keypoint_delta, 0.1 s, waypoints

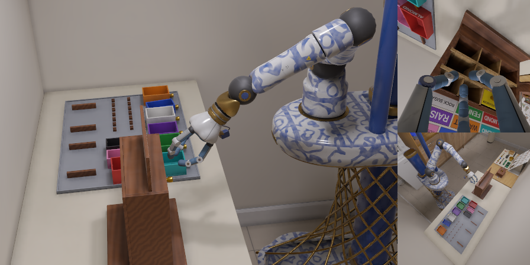R -81 864 1368, -70 71 -9, 13 0 -99, 24, tips 0 -20 147, 17 10 147, -18 10 147. Base. Camera 1871, -1 50 86, 100 3 0

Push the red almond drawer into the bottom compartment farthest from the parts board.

R523505515502503496500503505t500500500i499500500m501500500 B500500500
